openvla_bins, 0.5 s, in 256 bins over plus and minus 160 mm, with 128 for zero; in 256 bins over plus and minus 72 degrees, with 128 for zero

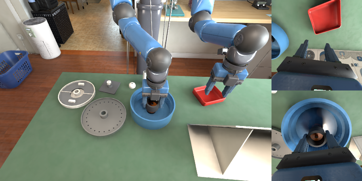R 72 57 586, 0 68 73, 100 4 -3, 58. L 324 6 550, 0 68 73, 98 15 -13, 57. Base. Camera 524, 1 -68 -73

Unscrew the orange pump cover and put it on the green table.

107 96 106 128 128 128 135 60 134 130 127 200 205 162 128 128 128
